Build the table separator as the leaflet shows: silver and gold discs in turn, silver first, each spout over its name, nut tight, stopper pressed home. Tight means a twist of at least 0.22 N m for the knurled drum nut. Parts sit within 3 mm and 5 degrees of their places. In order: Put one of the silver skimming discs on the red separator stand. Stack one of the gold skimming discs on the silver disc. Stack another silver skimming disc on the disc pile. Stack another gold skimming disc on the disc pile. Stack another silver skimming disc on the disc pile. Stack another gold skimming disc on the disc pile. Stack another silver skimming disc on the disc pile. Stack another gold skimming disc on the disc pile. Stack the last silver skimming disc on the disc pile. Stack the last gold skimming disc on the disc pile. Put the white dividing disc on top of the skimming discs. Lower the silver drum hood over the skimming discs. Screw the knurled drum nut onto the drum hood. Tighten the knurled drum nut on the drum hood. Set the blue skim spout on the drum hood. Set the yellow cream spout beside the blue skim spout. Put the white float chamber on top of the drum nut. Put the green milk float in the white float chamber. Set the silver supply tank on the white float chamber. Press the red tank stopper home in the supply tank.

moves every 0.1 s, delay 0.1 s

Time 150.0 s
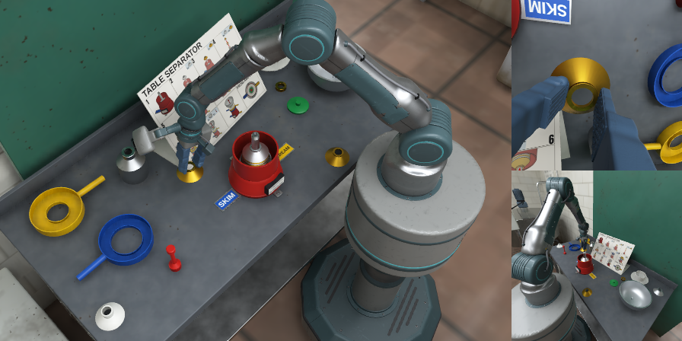C555 R444822479482598488419479445032e521694475

R537462510
R538462511
R539463512
R540464512
R541466512
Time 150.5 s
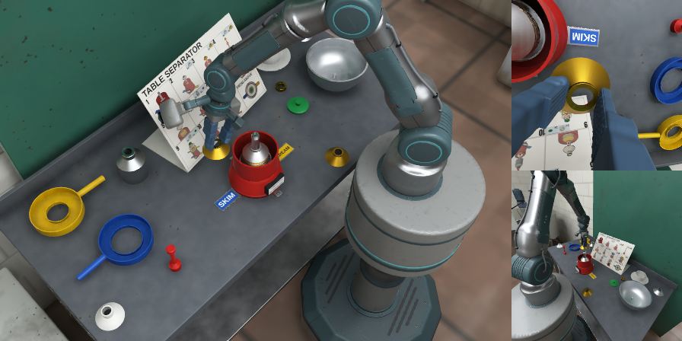C555 R464802485482598488419478445032e542677475

R544471513
R545479513
R540497512
R532515510
R519525506
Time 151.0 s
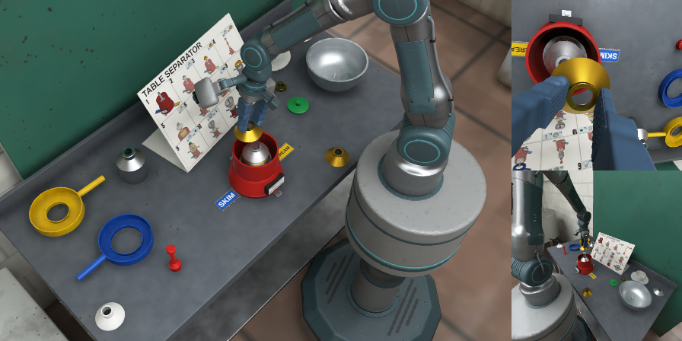C555 R485794491482598488419478445032e562667474

R508524502
R503514500
hold
hold
hold
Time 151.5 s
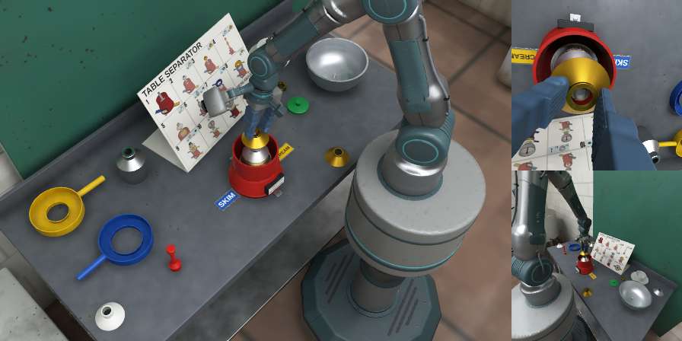C555 R489802492483598488419479445032e559669477

R501504500501500500500
R501509501
R501513501
R501516500501500500500
R502521499502500498500
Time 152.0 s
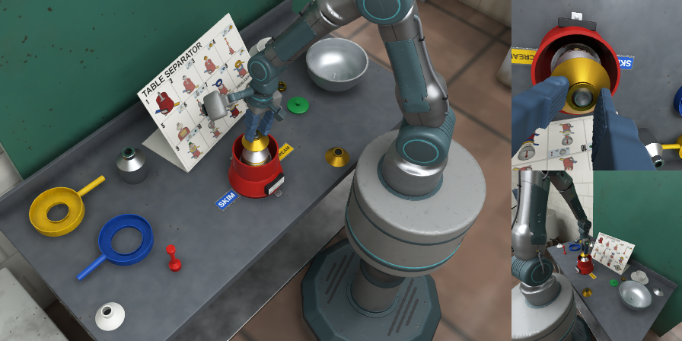C555 R489807492483598489419480445032e557670478

R501524499504500496500
R500520500504500495500
R501513500503500496510
R502506500501500498508
hold
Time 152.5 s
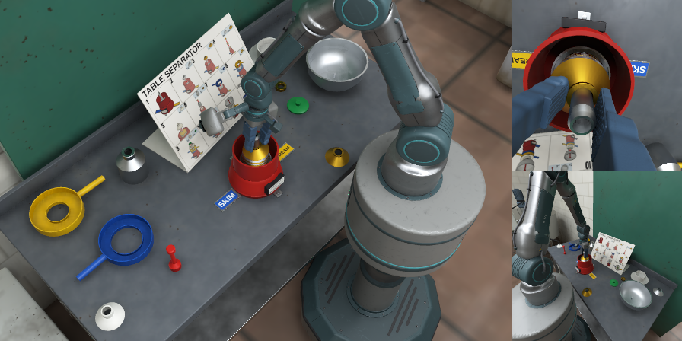C555 R489817492490599494418489444032e547675479

hold
hold
hold
R499486499
R498472498
R500458499
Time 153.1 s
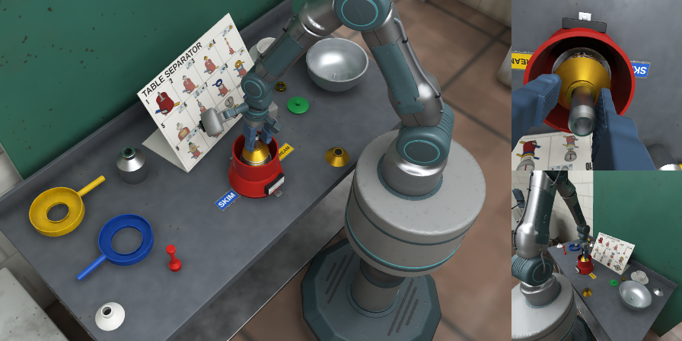C555 R489816492490599494418489444040e548674478

R502453504
R506464521501503501500
R511483539501505501500
R514499550501506501500
R515507554501507502500
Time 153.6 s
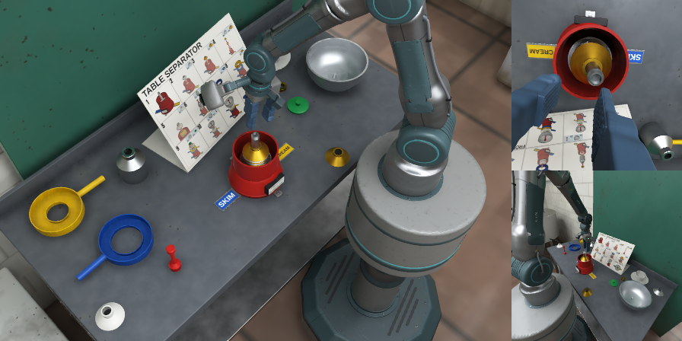C555 R490798500489599495416488447040e561668477

R515510554502507502500
R514511554503507502500
R514512553503507502500
R514513553503507502500
R514514553502506501500
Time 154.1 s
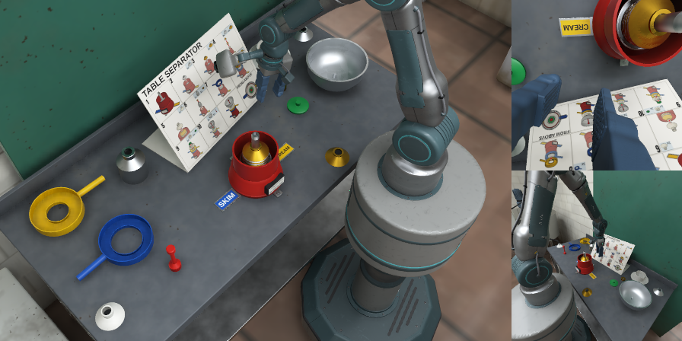C555 R498803529485599499411486457040e560671489

R514514553502506501500
R514514553503506501500
R515514552503505501500
R515514551502505501500
R514515552502505501500
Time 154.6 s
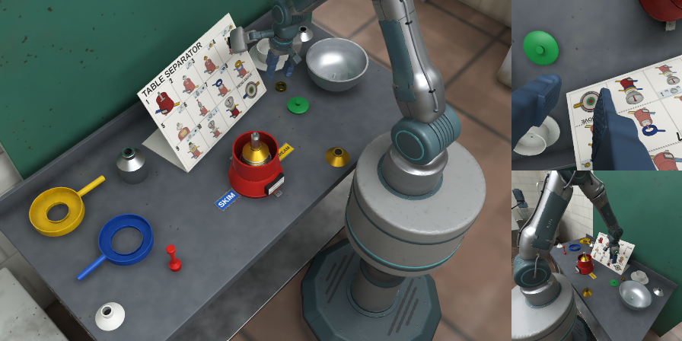C555 R505810557482598503407484467040e559678505

R514516552503505501500
R514516551503505501500
R514516550502505501500
R514516550502505501500
R514516551503505501500
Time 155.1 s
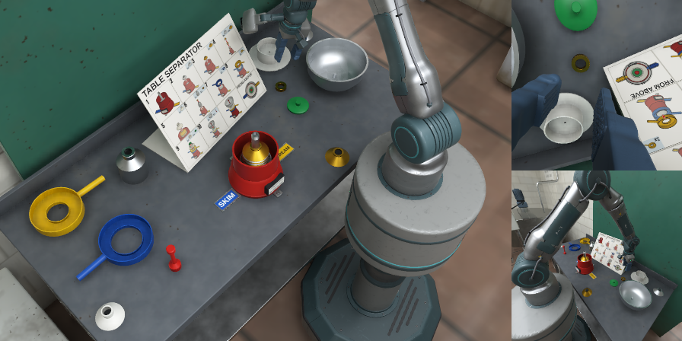C555 R512819585481598507405483475040e559689522

R514516551503506501500
R515516550503506501500
R515517550503506501500
R514517550503506501500
R514517550503507501500
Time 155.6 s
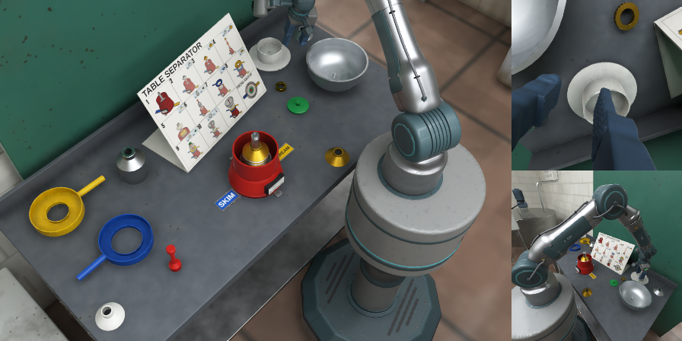C555 R520828613480597512403482484040e561703538

R514517549503507501500
R514517549504506501500
R514517549503505501500
R514517547503505502500
R511514539503505501500
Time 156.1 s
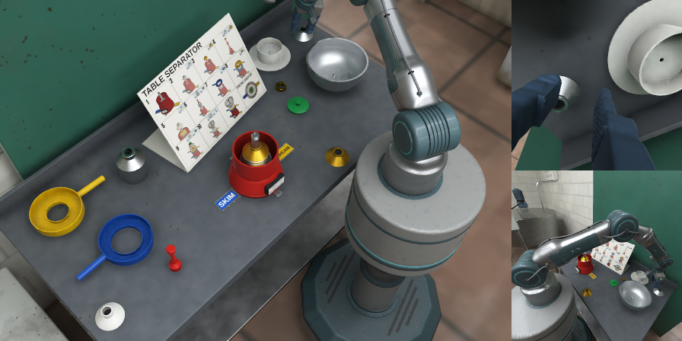C555 R528838640480596517402481495040e565724552

R508510529
R504504515502502500500
hold
hold
hold
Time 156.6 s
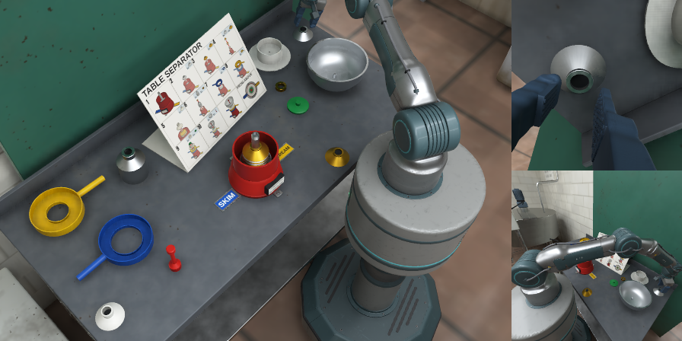C555 R531843653481596521402480499040e567738558

hold
hold
R500498498
R499498498
R499498498
hold
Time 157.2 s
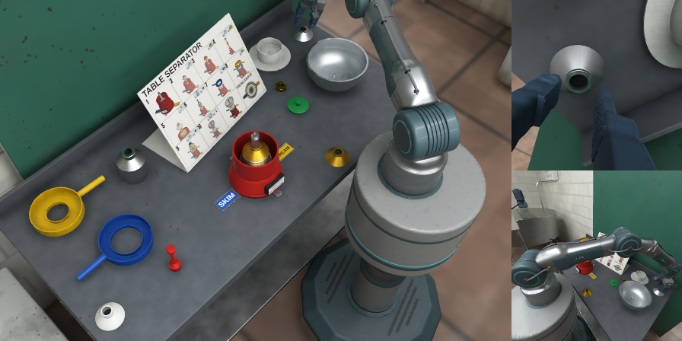C555 R531843653481596521402480499040e567738558

hold
hold
R502507497500502501500
R503515497500503501500
R503516497
R502509498500501500500
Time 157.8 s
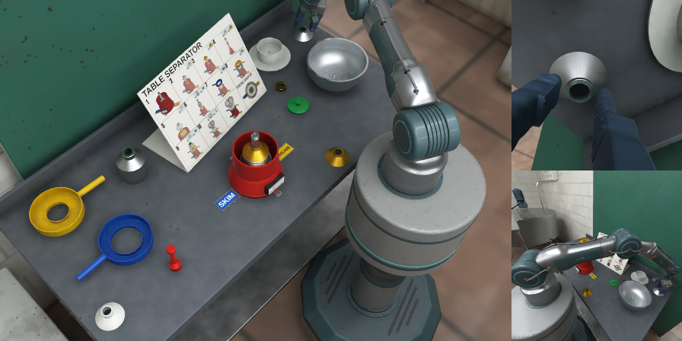C555 R532847653480596521402479502040e567739558

R503504498
R504500499
hold
hold
hold
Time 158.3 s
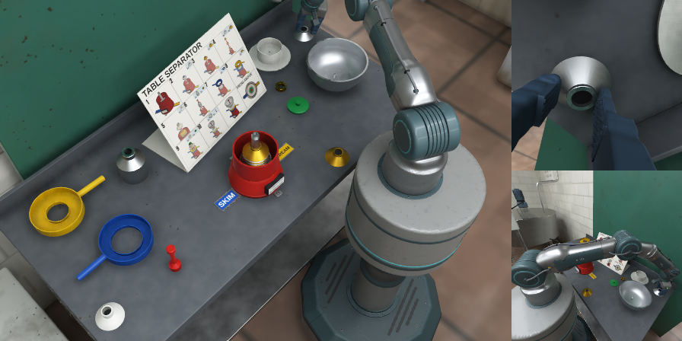C555 R533850653480596521402479503040e567741559

R500498497501492500495
R500498496501485500500
R500499496500482500500
R500500496500482500500
R501500497500489500500
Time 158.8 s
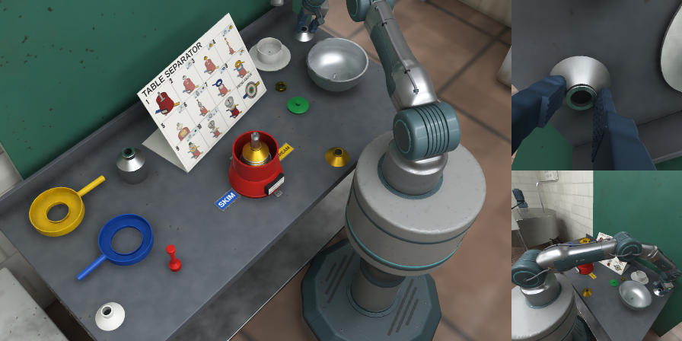C555 R532850652476596517404480482035e569742559

hold
hold
hold
R500499498500500501492
hold
R501499498500500500500
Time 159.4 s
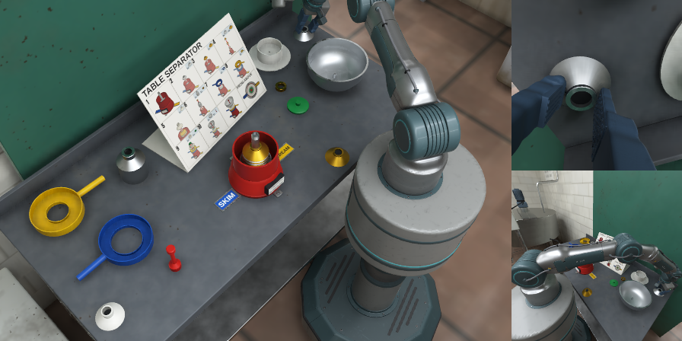C555 R533850652475595516405479475034e569743560

hold
R500498498
R500494498
R499486494500501500506
R498476488
R494469477500503500500
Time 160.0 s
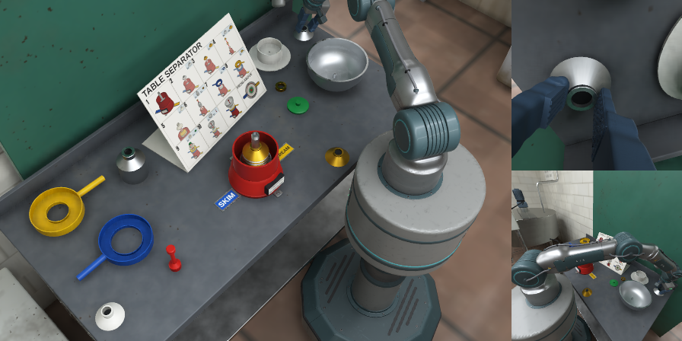C555 R532848651475596516405479476032e569741559

R490468464500505500500
R487468455500506500500
R488469452500507500500
R488470452499507500500
R487470452499507500500
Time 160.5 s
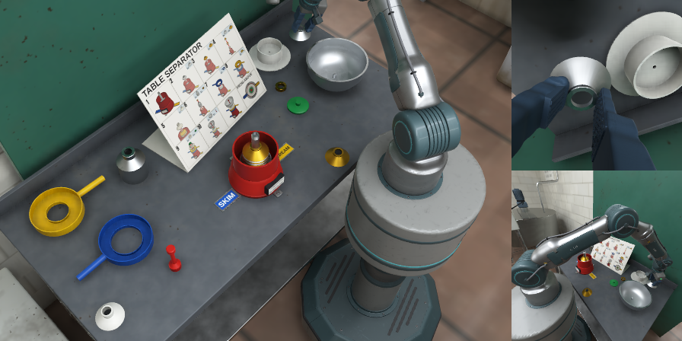C555 R527832632476595519403479485032e566713547

R486470452499508499500
R486471452499508499500
R487472452499508500500
R487473451499508500500
R487474450499508500500
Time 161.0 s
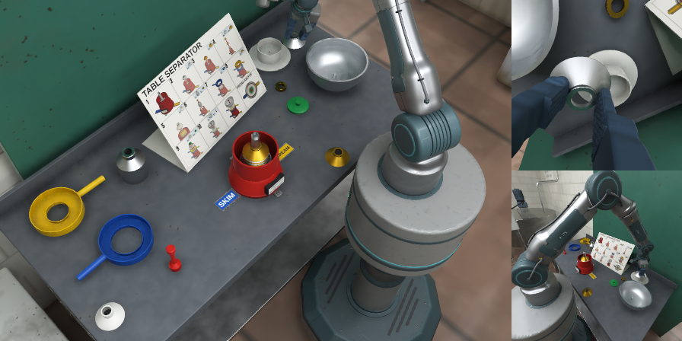C555 R520817607480595522402479499032e563692529

R486475450499507500500
R486476450500506500500
R486477449500506500500
R486478448499506500500
R485480448499506500500
